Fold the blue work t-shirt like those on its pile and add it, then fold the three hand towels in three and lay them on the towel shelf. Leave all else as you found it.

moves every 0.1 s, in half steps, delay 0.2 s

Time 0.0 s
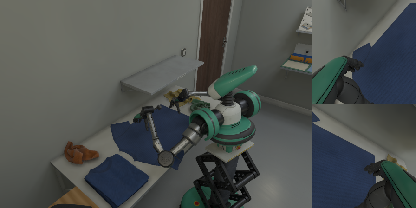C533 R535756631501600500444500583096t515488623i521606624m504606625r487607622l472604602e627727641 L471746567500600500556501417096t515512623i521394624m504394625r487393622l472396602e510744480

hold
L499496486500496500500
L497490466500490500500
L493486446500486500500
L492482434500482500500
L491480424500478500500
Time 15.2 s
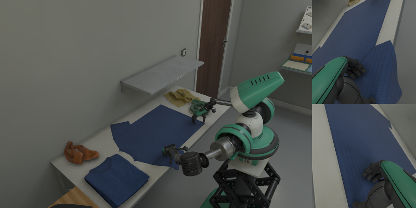C533 R586790632499600500400499491060t515509624i521585626m504585625r488585622l473586610e692746617 L518790528500600501509501400060t515491624i521416626m504416625r488415622l473417611e537701432

hold
Rt501500500 Lt501499500
Li500500499
Ri500500499
Lm500499501
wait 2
Rt500501500m500501501 Li500500501
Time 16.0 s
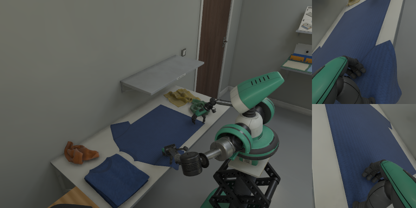C533 R586790632499600500400499490060t515509624i521584625m504584625r488585622l473586610e692746617 L518790528500600501509501400060t515491624i521415625m504416625r488415622l473417611e537701432

Ri501499501
Rt500505500i500494501m500496501r500496500l500500499 Lt501495500i500506500m500504500r500504500l499497498
Rm500495500r500495500l500500499 Lt500494500i500505500m500505500r500505500l499497498
Rt500505500r500495500l500500499 Li500505500r500505500l499497498
Rt500504500i500495500m500495500r500495500l499502498 Lt500495500i500505500m500505500r500505500l499497498
Rt500504500i500495500m500495500r500495500 Li500505500m500505500r500505500l499497498
Rt500504500i500495500r500495500 L500506498t500496500i500505500m500505500r500505500l499497498
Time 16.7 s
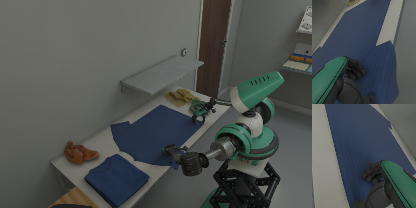C533 R586790632499600500400499490053t515513624i521581626m504581625r488580622l473583611e692746617 L518790528500600501509501400052t515487624i521419625m504419625r488420622l473417611e537701432

Rt500504500i500495500m500495500r500495500l500497499 Lt500496500i500505500m500505500r500505500l499492498
Rt500504500i500495500m500495500r500495500l500494500 Lt500496500i500505500m500505500r500505500
Rt500504500i500494500r500495500l500494500 Lt500496500i500505500m500505500r500505500
Rt500504500i500494500m500495500r500495500l500494500 Lt500496500i500505500m500505500r500505500
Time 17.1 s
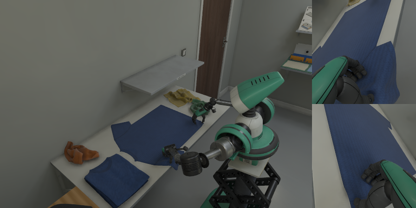C533 R586790632499600500400499490046t515517624i521578626m504576625r488574622l472584609e692746617 L518790528500600501509501400045t515484624i521424625m504424625r488426622l473416611e537701432

Rt500504500i500494500m500495500r500495500l500494500 Lt500496500i500505500m500505500r500505500
Rt500504500i500494500m500495500r500495500l500494500 Lt500496500i500506500m500505500r500505500
R502508500t500504500i500493500m500495500r500495500l500494500 Lt500496500i500506500m500505500r500505500
Rt500504500i500493499m500495500r500495500l500494500 Lt500496500i500506500m500505500r500505500
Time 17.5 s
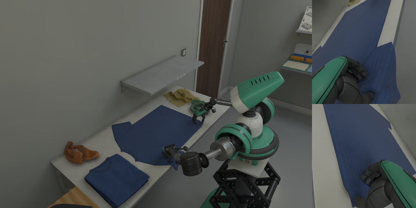C533 R586790632499600500400499490037t515521624i521573626m504571625r488568622l472576609e692746617 L518790528500600501509501400037t515480624i521428626m504429625r488432622l472410609e537701432

Rt500505500i500492499m500495500r500495500l500495500 Lt500496500i500507500m500505500r500505500
Rt500505500i500492499m500495500r500495500l500495500 Lt500496500i500507500m500506500r500505500
Rt500505500i500494500m500495500r500495500l500495500 Lt500496500i500508499m500506500r500505500
Rt500505500i500494500m500495500r500494500l500495500 Lt500496500i500509499m500506500r500505500
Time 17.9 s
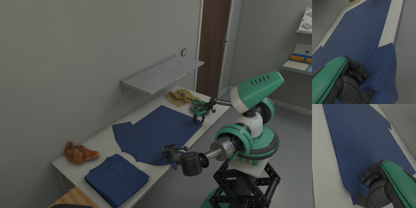C533 R586790632499600500400499490028t515525625i521569626m504566625r488562622l472568609e692746617 L518790528500600501509501400028t515476624i521433626m504433626r488438622l472409609e537701432

R502508502t500505500i500494500m500495500r500494500l500495500 Lt500495500i500509499m500506499r500505500
Rt500505500m500495500r500494500l500495500 Lt500495500i500508499m500506499r500505500
Rt500505500i499498499m500495500r500494500l500495500 Lt500495500i499502499m500506500r500505500
Rt500506500m500494500r500494500l501495500 Lt500495500m500505500r500506500
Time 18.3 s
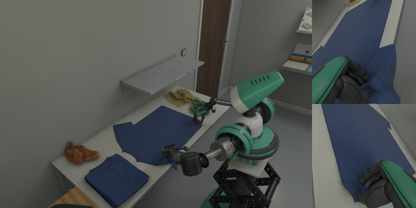C533 R586790632499600500400499490016t515531625i522564626m504559626r488554622l472562609e691746617 L518790528500600501509501400016t515471625i522440626m504440626r488445622l472410609e537701432

Rt500506500m500494500l501495500 Lt500495500m500506500r500506500
Rt500506500m500494500l500495500 Lt500495500m500504500
Rt500506500m500499499l500495500 Lt500494500m500501500
Rt500507500l500495500 Lt500494500m500500499
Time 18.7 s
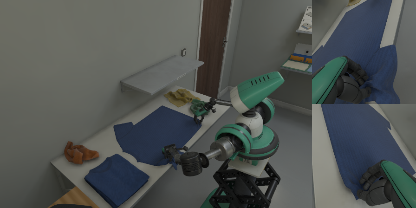C533 R586790632499600500400499490008t515536625i521563625m504555626r488548622l473556609e691746617 L518790528500600501509501400010t515467625i521441626m504444626r488451622l472409609e537701432

Rt500507499 Lt501493499
Rt500507499 Lt501493499
Rt501515494i500492498m500495498r500505500l500504500 Lt501492500
Rt503529484i500484494m500490495l500505500
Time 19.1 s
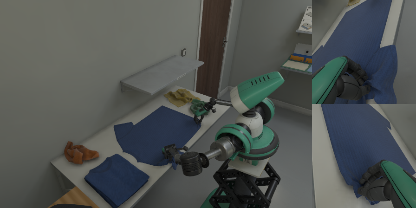C533 R586790632499600500400499490002t515542625i521563625m504556626r488547622l472550609e691746617 L519790528500600501509501400005t514462625i521441626m504444626r488453622l472409609e537701432

Rt506541472i499476490m501486493 Lt502485494i500508498m500505498r500496500
Lt504467484i499519493m500513495r500498500l500501500
Rt506529479 Lt507454471i499527488m501517492l500502501
Lt507453471i499526488l500503501
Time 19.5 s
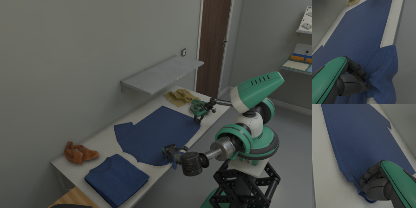C533 R586790632499600500400499490000t515555620i521560624m504551624r488552622l472554609e691746617 L518790528500600501509501400002t514458626i521440626m504443626r488452622l472409609e537701432

Li499526488l500503501
Lm497517492l501501500
hold
hold
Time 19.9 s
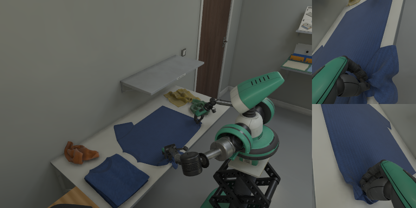C533 R586790631499600500400499490000t516556619i520561625m505551623r488552622l472555609e692746617 L518790528500600501509501400000t516458625i521443626m509443626r488451622l472412610e537701432

Ll500501500
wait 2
Ll500501500
R502504502 L502504496
R506498497 L505498492l500501500
R511492493 L513490487
